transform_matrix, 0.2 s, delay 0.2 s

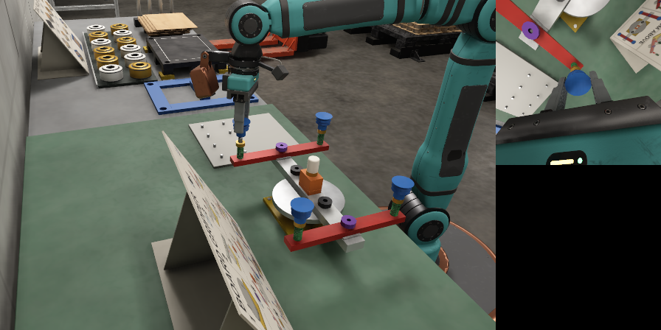R 607 -92 179, 6 10 -99, 57 82 12, 39. Base. Camera 942 716 632, -34 -77 -54, -92 38 4
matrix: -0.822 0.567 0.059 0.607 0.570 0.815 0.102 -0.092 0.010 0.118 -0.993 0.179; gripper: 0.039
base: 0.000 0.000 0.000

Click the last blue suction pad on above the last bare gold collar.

matrix: -0.822 0.567 0.059 0.607 0.570 0.815 0.105 -0.092 0.011 0.120 -0.993 0.174; gripper: 0.029
